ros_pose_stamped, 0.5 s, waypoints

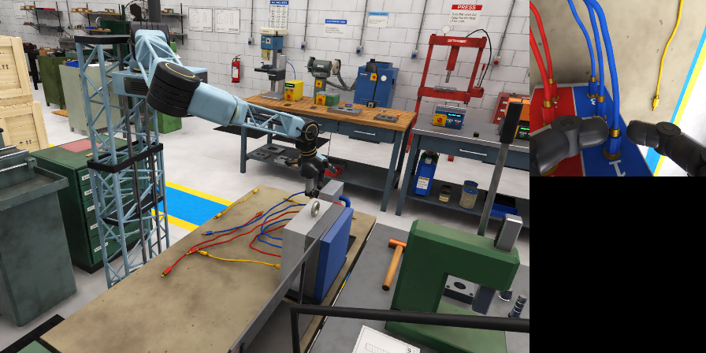R 736 54 171, 23 30 -93, 9 94 33, 16, tips 0 -21 158, 30 121 160, 0 18 160, -30 119 162. Base. Camera 925 -1160 746, -29 87 -40, 94 34 5
pose: {position: {x: 0.7361, y: 0.0545, z: 0.1706}, orientation: {x: 0.064, y: 0.979, z: 0.161, w: 0.106}}
gripper: {position: 0.0155}
thumb: {thumb_x: 0.0000, thumb_y: -0.0207, thumb_z: 0.1584}
index: {index_x: 0.0303, index_y: 0.1209, index_z: 0.1603}
middle: {middle_x: 0.0000, middle_y: 0.0182, middle_z: 0.1595}
ring: {ring_x: -0.0303, ring_y: 0.1187, ring_z: 0.1621}
base: {forward: 0.0000, left: 0.0000, turn_left: 0.000}

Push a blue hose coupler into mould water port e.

pose: {position: {x: 0.7250, y: 0.0558, z: 0.1906}, orientation: {x: 0.063, y: 0.979, z: 0.161, w: 0.106}}
gripper: {position: 0.0202}
thumb: {thumb_x: 0.0000, thumb_y: -0.0227, thumb_z: 0.1575}
index: {index_x: 0.0303, index_y: 0.1238, index_z: 0.1578}
middle: {middle_x: 0.0000, middle_y: 0.0205, middle_z: 0.1597}
ring: {ring_x: -0.0303, ring_y: 0.1239, ring_z: 0.1579}
base: {forward: -0.0002, left: 0.0000, turn_left: 0.000}
